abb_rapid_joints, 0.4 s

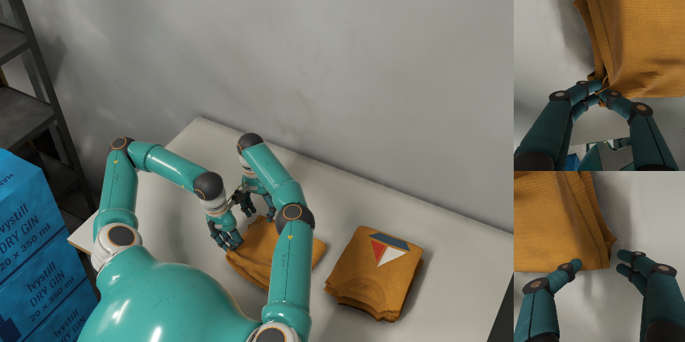R joints 129 4 -81 41 100 -100 -26, 512 138 48, -10 -16 -98, -1 99 -16, 50, tips 0 -34 145, 12 33 146, -12 33 146. L joints 102 71 -55 140 -86 89 4, 364 125 65, 8 -13 -99, 0 -99 14, 0, tips 0 7 145, 12 -4 146, -12 -5 146. Torso joints 351. Camera -362 -589 1327, 55 46 -70, 60 -80 -5
T_ROB_R: MoveAbsJ [129.2,4.3,-80.9,40.6,100.2,-99.7,-26.4], vmax, fine, tool0;
T_ROB_R: g_MoveTo 50.4;
T_ROB_R: Set_thumb [0.0,-34.3,145.3];
T_ROB_R: Set_index [11.5,33.4,146.5];
T_ROB_R: Set_middle [-11.5,33.0,146.5];
T_ROB_L: MoveAbsJ [101.6,71.1,-55.0,140.1,-85.6,88.6,3.6], vmax, fine, tool0;
T_ROB_L: g_MoveTo 0.0;
T_ROB_L: Set_thumb [0.0,6.7,144.8];
T_ROB_L: Set_index [11.5,-4.3,146.3];
T_ROB_L: Set_middle [-11.5,-5.2,146.5];
Set_torso [351.4];

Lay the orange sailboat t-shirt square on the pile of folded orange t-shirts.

T_ROB_R: MoveAbsJ [129.4,2.4,-81.8,39.0,98.9,-99.6,-26.7], vmax, fine, tool0;
T_ROB_R: Set_thumb [0.0,-34.9,144.8];
T_ROB_R: Set_index [11.5,33.5,146.7];
T_ROB_R: Set_middle [-11.5,33.8,146.2];
T_ROB_L: MoveAbsJ [102.7,70.5,-54.4,139.6,-84.4,89.3,4.0], vmax, fine, tool0;
T_ROB_L: Set_thumb [0.0,-21.7,126.7];
T_ROB_L: Set_index [11.5,17.5,133.4];
T_ROB_L: Set_middle [-11.5,18.0,133.1];
